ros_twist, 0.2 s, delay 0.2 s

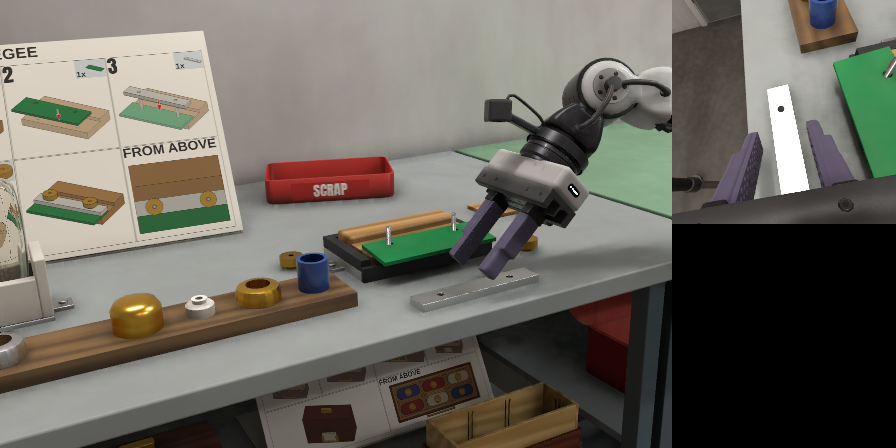R 501 215 839, -17 70 -69, 97 23 0, 42. Base. Camera -200 514 1128, 93 -20 -31, -22 -97 -5

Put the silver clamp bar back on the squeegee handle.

twist: {linear: {x: -0.006, y: -0.002, z: -0.055}, angular: {x: 0.00, y: 0.00, z: 0.00}}
gripper: {position: 0.042}
cmd_vel: {linear: {x: 0.000, y: 0.000}, angular: {z: 0.00}}
